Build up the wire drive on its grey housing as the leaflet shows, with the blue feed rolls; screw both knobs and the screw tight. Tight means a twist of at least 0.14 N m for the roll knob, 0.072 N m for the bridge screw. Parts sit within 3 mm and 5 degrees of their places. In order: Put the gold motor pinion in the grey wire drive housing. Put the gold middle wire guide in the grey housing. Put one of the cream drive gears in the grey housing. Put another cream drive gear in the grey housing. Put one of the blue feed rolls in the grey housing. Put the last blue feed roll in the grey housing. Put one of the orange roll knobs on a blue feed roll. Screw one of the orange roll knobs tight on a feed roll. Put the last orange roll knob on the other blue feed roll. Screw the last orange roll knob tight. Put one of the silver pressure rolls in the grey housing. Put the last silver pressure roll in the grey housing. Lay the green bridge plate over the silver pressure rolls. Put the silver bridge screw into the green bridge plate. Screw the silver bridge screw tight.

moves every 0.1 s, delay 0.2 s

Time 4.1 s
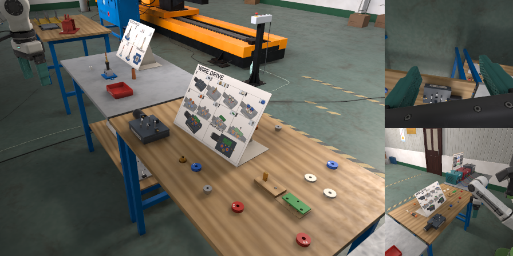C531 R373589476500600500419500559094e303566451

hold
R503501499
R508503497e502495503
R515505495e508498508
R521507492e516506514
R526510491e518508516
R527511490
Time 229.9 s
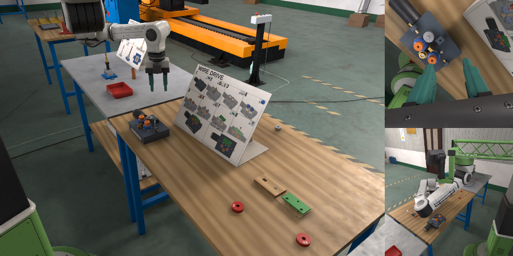C531 R469619529500600500599500511044e392569562

R531477499500482500500e540485511
R532479502500481500500e536481510
R532481507500481500500e532475509
R531482512500482499500e527480505
R529484517500482499500e519489503
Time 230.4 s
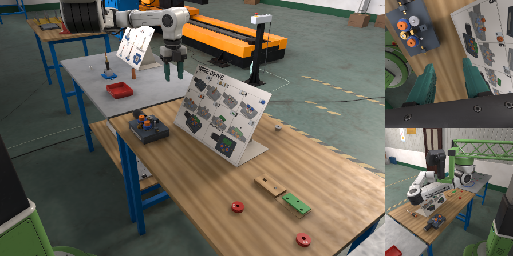C531 R487606529500600500588500547044e417555571

R527486523500482500500e515493502
R524489527500482500500e512493501
R522491530501482500500e510493501
R519492532501481499500e506493501
R517494534500481499500
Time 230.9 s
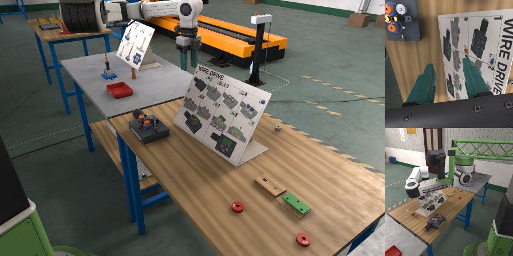C531 R501599541500600500568500573044e426550572

R515496535500482500500
R515497535501482500500
R515497535501482500500
R514498536501482500500e508495500
R514500535500482499500e509494500
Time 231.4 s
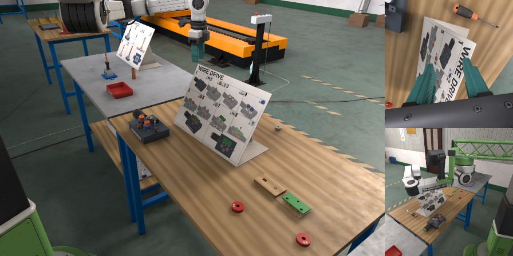C531 R510597560500600500539500592044e429549572

R515501533500481499500
R515505529501481500500
R514509524501482500500
R512515518501482499500
R510518513501482499500
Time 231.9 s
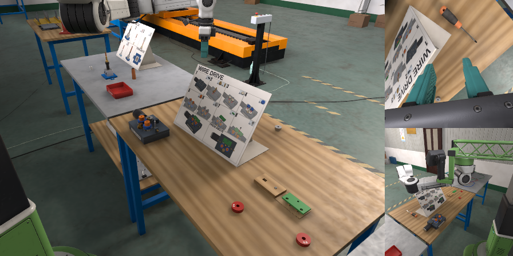C531 R518599576500600500505500600044e436548571

R507518507500482500500
R504517503500482500500
R501513501500486500500
R500509500501490500500
hold
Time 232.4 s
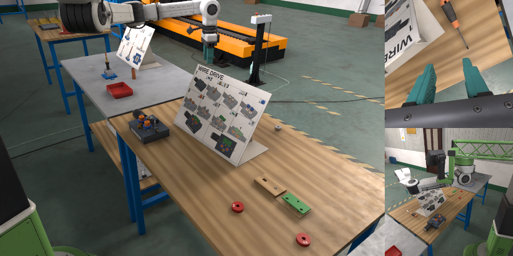C531 R521608580500600500474500596044e440553570

hold
hold
hold
B504499494
B510498484
B515497474
